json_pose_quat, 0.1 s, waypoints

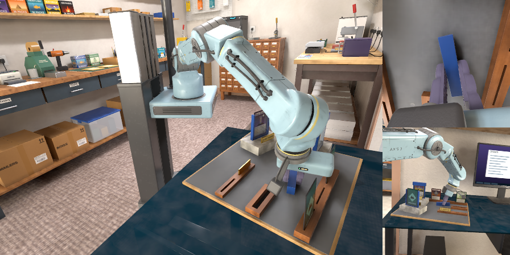R 412 -547 28, 10 33 -94, 96 -28 0, 16. Base. Camera 281 -1010 359, -20 90 -40, 98 18 -7
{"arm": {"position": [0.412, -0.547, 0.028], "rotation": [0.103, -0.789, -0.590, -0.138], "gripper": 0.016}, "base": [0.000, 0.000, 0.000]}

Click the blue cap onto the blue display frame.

{"arm": {"position": [0.410, -0.538, 0.048], "rotation": [0.104, -0.791, -0.586, -0.142], "gripper": 0.000}}
